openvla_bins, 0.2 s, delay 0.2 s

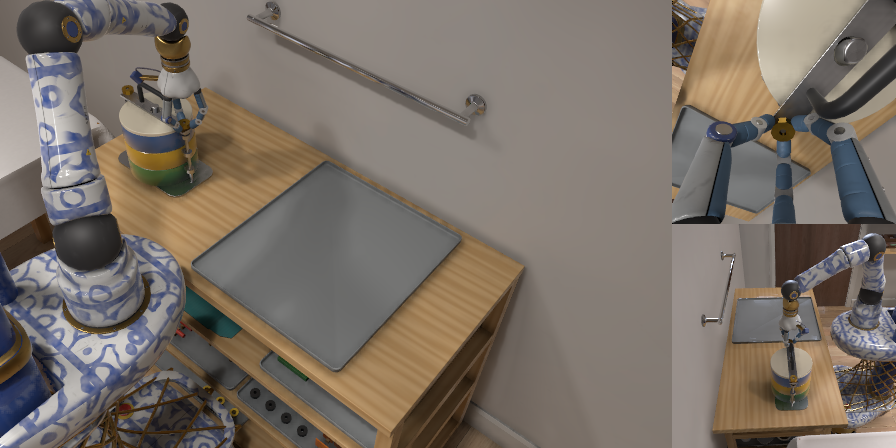R -348 -233 1504, -5 70 71, 52 -59 61, 21, tips 0 -20 146, 15 9 146, -15 9 146. Base. Camera 1121, 5 -70 -71

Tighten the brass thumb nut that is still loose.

128 128 128 127 148 149 10 128 127 129 129 129 129 127 128 130 128 128 128
